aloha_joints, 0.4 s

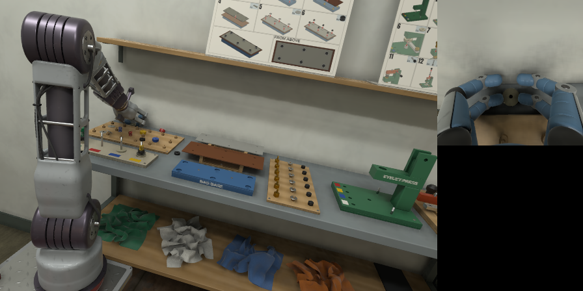R joints -19 -2 124 -60 16 161, 835 118 10, 78 1 -62, 1 -100 0, 21, tips 18 -19 130, 18 18 130, -18 21 131, -18 -19 130. Torso joints 52. Base. Camera -172 -417 379, 92 14 -36, 21 -97 15
[-0.324, -0.038, 2.157, -1.051, 0.284, 2.804, 0.16, 0.018, -0.019, 0.130, 0.018, 0.018, 0.130, -0.018, 0.021, 0.131, -0.018, -0.019, 0.130, 0.052, 0.000, 0.000, 0.000]

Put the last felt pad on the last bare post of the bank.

[-0.326, -0.050, 2.147, -0.995, 0.297, 2.746, 0.10, 0.018, -0.017, 0.129, 0.018, 0.012, 0.128, -0.018, 0.013, 0.129, -0.018, -0.012, 0.129, 0.052, 0.000, 0.000, 0.000]
